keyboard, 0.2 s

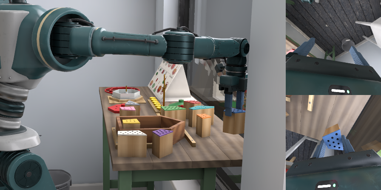R 303 331 1388, 0 100 0, 74 -1 68, 48. L -538 200 1912, 0 100 0, -71 0 70, 110. Base. Camera 1305, 0 20 98, 100 -1 0

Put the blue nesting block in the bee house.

R> a28 r32 w7 q12 x15
